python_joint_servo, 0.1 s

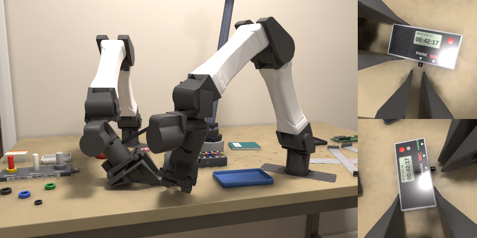R joints 29 33 101 47 54 88, 324 3 15, -30 51 -81, 86 51 1, 50. L joints 23 29 97 53 64 51, 345 62 26, -16 -41 -90, -48 83 -29, 15. Camera 950 430 302, -85 -49 -18, -50 86 0
right.servo_j([0.507, 0.574, 1.763, 0.816, 0.938, 1.543])
right.gripper.move(0.050)
left.servo_j([0.408, 0.505, 1.701, 0.920, 1.120, 0.889])
left.gripper.move(0.015)

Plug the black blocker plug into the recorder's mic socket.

right.gripper.move(0.040)
left.servo_j([0.409, 0.505, 1.709, 0.911, 1.119, 0.890])
